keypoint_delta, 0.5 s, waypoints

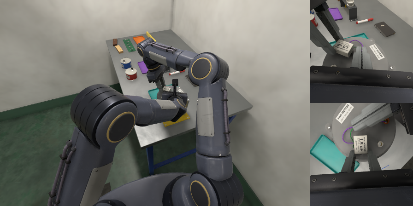R 40 520 536, 34 93 -16, -42 0 -91, 27. L 101 520 507, 12 46 88, 99 0 -13, 1. Camera 700, 0 77 64, 100 0 0

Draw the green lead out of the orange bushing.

R500500500488499475511500524 L507499532496482508505482507
